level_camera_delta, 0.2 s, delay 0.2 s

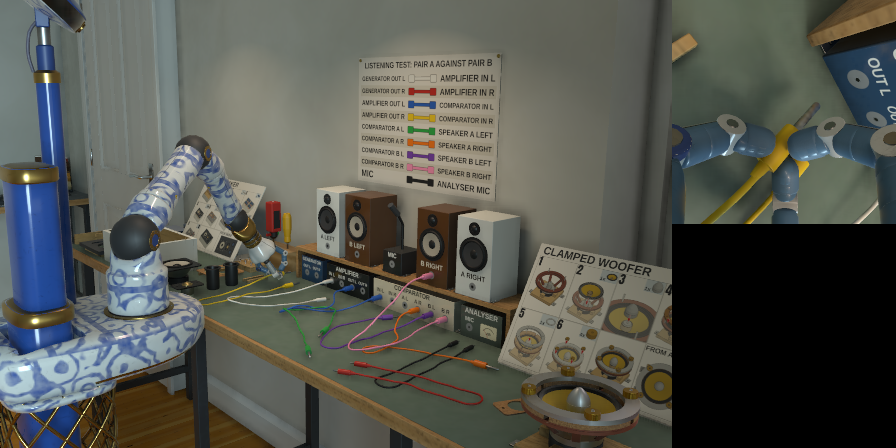R -180 604 2172, 49 78 38, 84 -31 -46, 12, tips 0 -15 132, 10 6 131, -13 8 133. Base. Camera 642, 0 20 98, 100 0 0

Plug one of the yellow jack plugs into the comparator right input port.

R487420484510497486488t500505496i500500501m505494495 B500500500
